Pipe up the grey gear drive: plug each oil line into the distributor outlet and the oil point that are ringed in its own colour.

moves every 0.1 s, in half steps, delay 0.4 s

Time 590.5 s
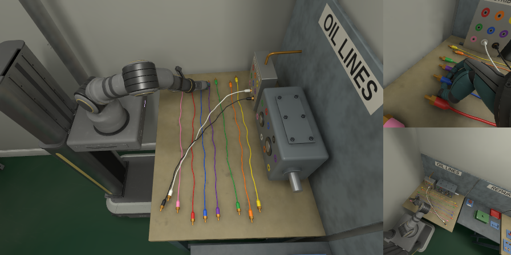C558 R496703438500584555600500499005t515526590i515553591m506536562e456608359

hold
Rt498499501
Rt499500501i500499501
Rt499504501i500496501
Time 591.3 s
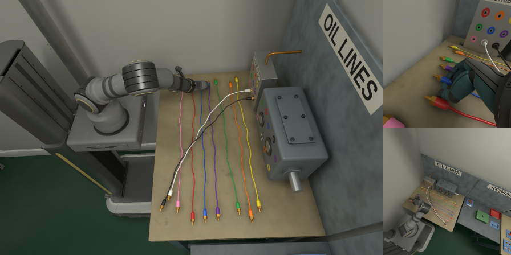C558 R496703438500584555600500499006t515526590i515553591m505537562e456608359

Rt501509495i502491495m501500497
Rt501510495i502490495
Rm500500497
R502490498500502502500t500510496
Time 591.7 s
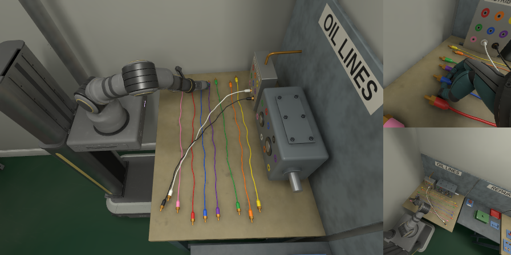C558 R496703438500584555600500499003t515528591i515551592m505537562e456607359

R502472498500504502500m500500497
R505450495505518505500t500509496i501492496
R509432493509536511500t501505498i501495498m500500497e458440516
R515422488514552516500t501503499i501496499e450434521
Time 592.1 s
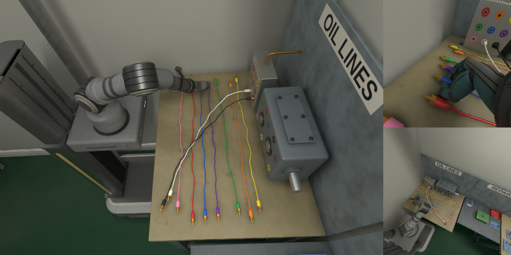C558 R496704438500584554600500499001t516529589i516549590m506537559e456608359

R522420485517560520500m500500498e445434527
R531424478519562522500t500504498m500500498e444436532
R539430475519564522500m500501498e446444533
R547436472519564522500t500506497i500494497e454456530
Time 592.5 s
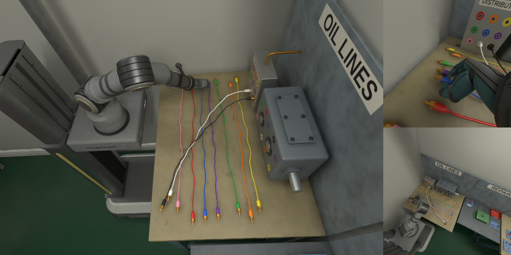C558 R497698438502583556600503492001t515529590i515549591m505537556e452602361

R552442469519564522500t500505498i500495497
R556448466519564522500t501506498i501494497
R560454462519564522500t501507497i501493496
R563464459519564522500t502508496
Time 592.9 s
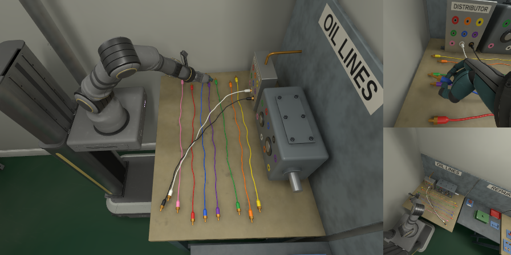C558 R502685434514578561589517458002t515529590i516549592m505538553e442591366

R567474457517564522500t502509495i502491495
R569486459517564522500t502510495
R571498458517564522500
R574508462519564522500
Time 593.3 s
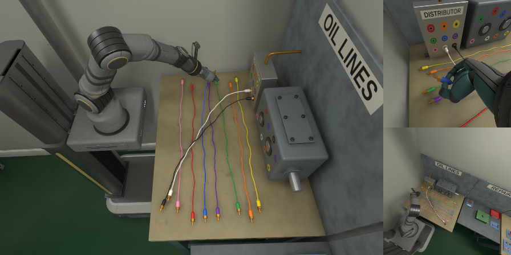C558 R511677429526574562568531434002t514529590i515549591m505538553e440589368

R574516466519564522500
R575522474517562520500
R572526480517560520500
R563528488512546515500
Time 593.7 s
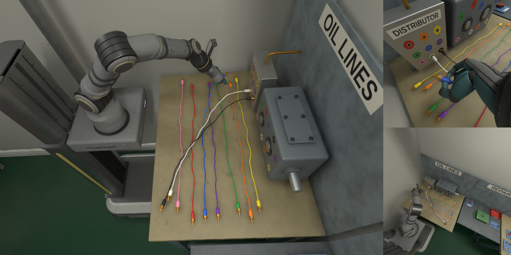C558 R521674424537572558542543420002t515529590i516549591m505538553e444592367

R552526493507530509500
R536518495
R520510497502506502500
Rt501507497i501493496
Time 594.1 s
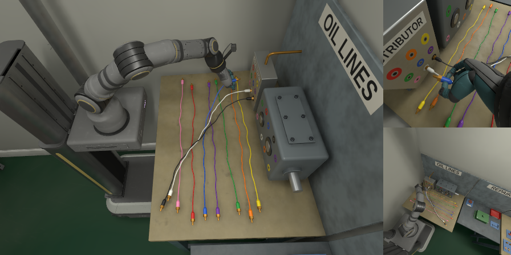C558 R533677419547572551509554416002t515529590i516549591m505538553e453601368

Rt501503499i500496498
hold
hold
hold
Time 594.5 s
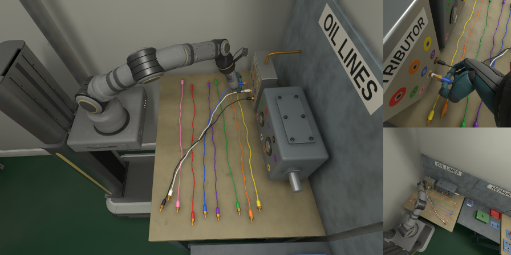C558 R540681418551572547495557418002t515529590i516549591m505538553e458607371

R506498499500502500500
R512498500
R518500500500504502500
R520500501
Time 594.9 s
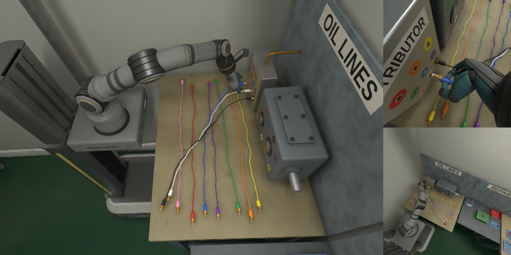C558 R540681418551572547495557418003t515528590i515549591m505538553e458607371

R520498499
R518498500
R516498500
R514498500
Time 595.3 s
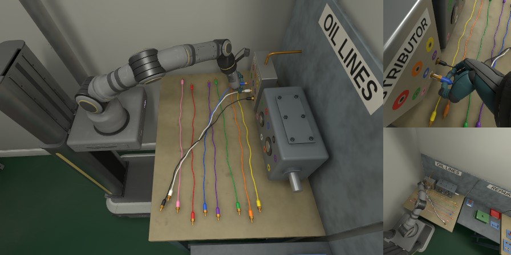C558 R542681418551572547494557418003t515528590i515549591m505538553e459609372

R514498498
R512500498
hold
hold
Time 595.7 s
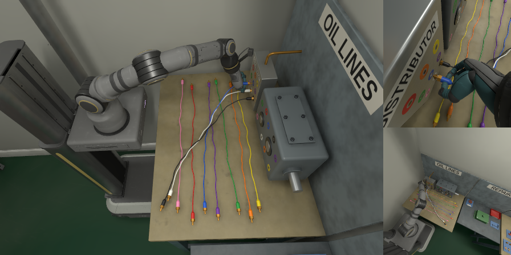C558 R544681418551573546493557418003t515528590i515549591m505538553e460611373

Rt501505498i501495498
Rt501506497i501494497
Rt501507497i501493496
Rt502508497i502492496
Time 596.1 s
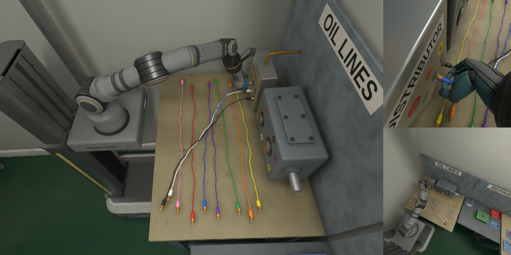C558 R546681418551573546493557418003t515528590i515549591m505538553e461612374

R504498499500500498500t502511495i502489494
R508498499499498496500t503516491i503485490
R512498500499496492500t503517491i503484490
R516498500501496490500
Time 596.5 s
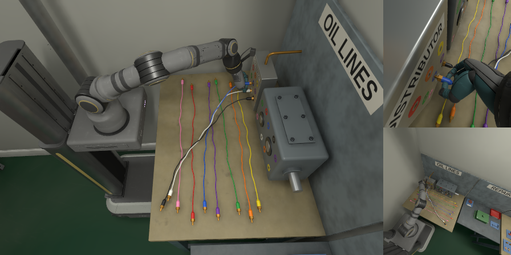C558 R546681418551573546493557418002t514529590i515549591m505538553e461612374

R520498499500494488500
R522498499501496490500
R522498501
R526496501
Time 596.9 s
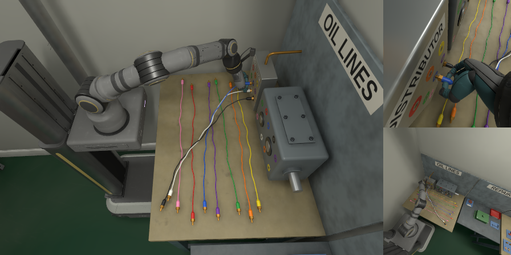C558 R547681418552571547496557418001t514530589i515549591m505538553e461612374

R527496503
R524496501
hold
hold
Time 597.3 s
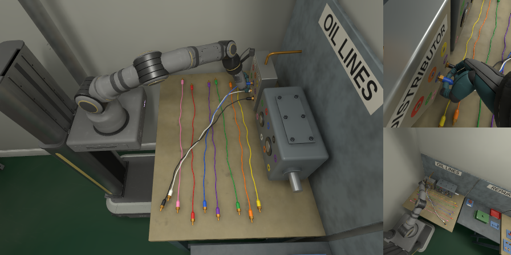C558 R548681418554569548499557418001t513530589i515549591m505538553e461612374

hold
R510498501t504512494i503486492
R506498499t501504498i501495498
R502498500t500499500i500500501
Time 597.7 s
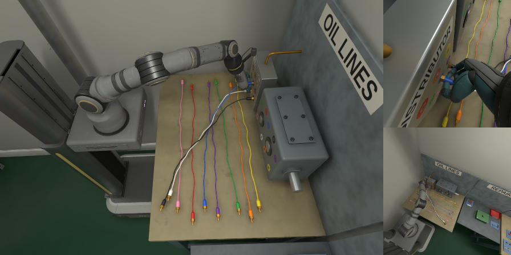C558 R550681419555569548499557418000t512531588i515550591m505538553e462613374

R496498499t500498500i500501500
R485488494t501498500i500501499
R472478488500496498500t500498500i500502499
R457468483495484495500t500496501i500503499
R445466483491470491500t500497500i500503500
R438472490486456486500t501498500m500499502
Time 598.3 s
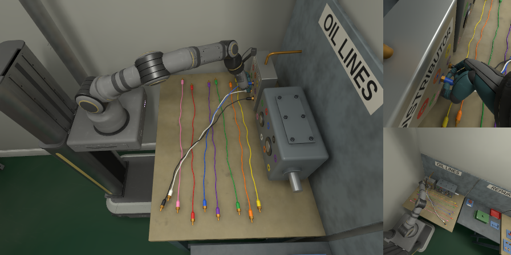C558 R550680419555569548499557418003t511529589i515551592m505538553e461612374

R433480499482446484500t502498501m500500505
R432490507480440483500t502498501m500500505
R431498515479436481500t502498501m500500505e450454476
R434506521479434481500t501498501i499501500m500500504
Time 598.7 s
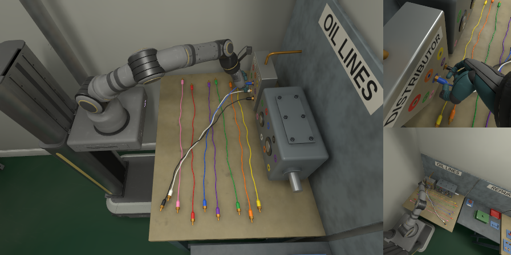C558 R545677417554568550506556417008t511526589i515555591m505538553e457606370

R435512525479434481500m500499504
R437514528479434481500
R440516532479436481500
R442520532481436480500m500500501
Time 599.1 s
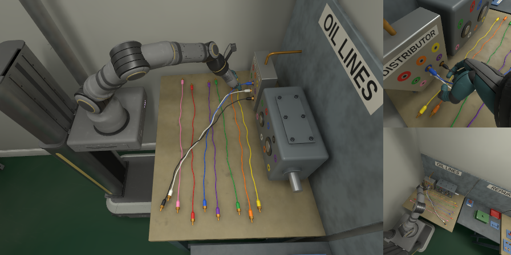C558 R533674418542569558540544419010t514524590i515556591m505537559e447596365

R442522534481436480500
R444526532482434482500e496502482
R446530533479434481500e507512473
R450536531479434481500e517526463
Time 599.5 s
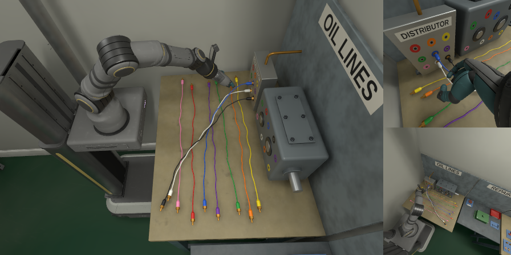C558 R523677423529572563569529434011t514523590i514557591m505536562e443591365

R455542528479436481500e525536460
R463548525481436480500e533546457
R470554520481438480500e537552459
R480554515486450484500
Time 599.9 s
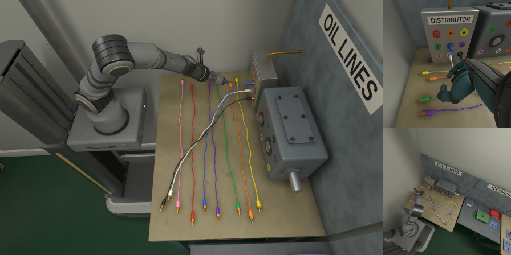C558 R514681428515577562590516460011t514523590i514557591m505537562e443592362

R487548508491466489500
R492534503
hold
hold
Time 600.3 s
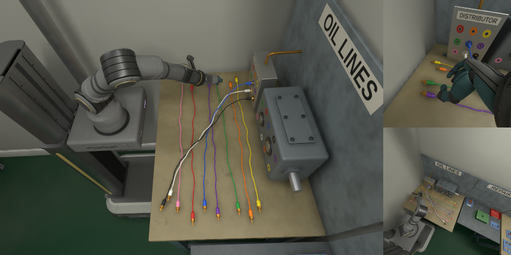C558 R508687431504582558599504487011t514523590i514557591m505537562e446597357

hold
hold
R499504510t500503500i500498500
R497512523500502500500t500502500
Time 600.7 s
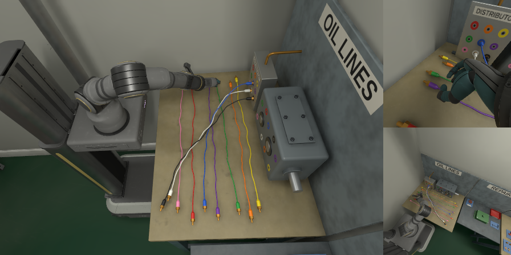C558 R506694432499584554600499502011t514523590i514557591m505537562e451604354

R494520535500504502500t501508497i501493497m500500498
R495528539t500501500i500499500m500500501
R496532533498504502500t501505498i501494498m500500499
R497532523t500497502i500501502m500500501
R498530512t500501499i500497499
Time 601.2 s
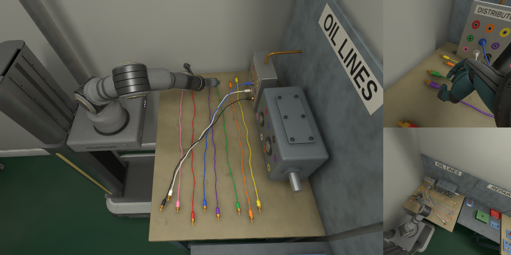C558 R506695433499584555600499502009t514524590i514555591m505537562e451604355

R499526504t500498501i500502501
R500522500
R500518500
R500512500
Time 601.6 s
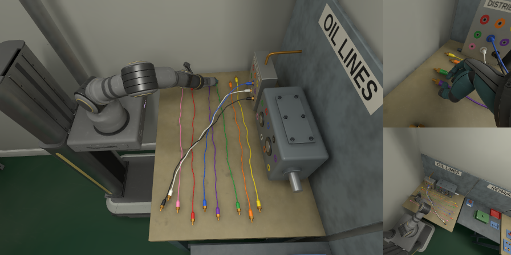C558 R505699439500584554600500500003t515528589i515551590m505536562e456608359

hold
hold
Ri499500501
Rt499499501
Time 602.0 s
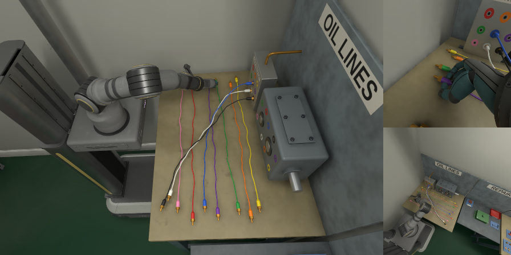C558 R505703439500584554600500500005t515527590i515552591m505536562e458611359

hold
Rm500500501
Ri499501501
Rt499499501
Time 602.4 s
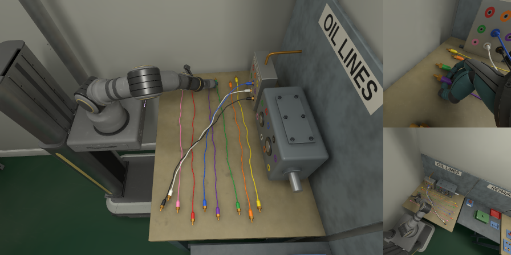C558 R505703440500584554600500500005t515527590i515553591m505536562e458612359

Rt500502501i500497501
Rt500504500i501495500
Rt500504500
Rt500500499i500499500
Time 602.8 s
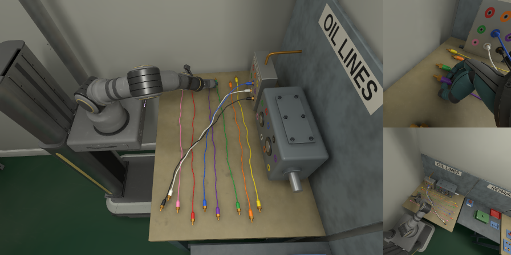C558 R505703440500584554600500500005t515526590i515552591m505536562e458611359

Rt500504498i500496498m500500499
Rt500508496i501492496m500500497
R500500498t501511495i502490495
R500484498502502502500m500500497
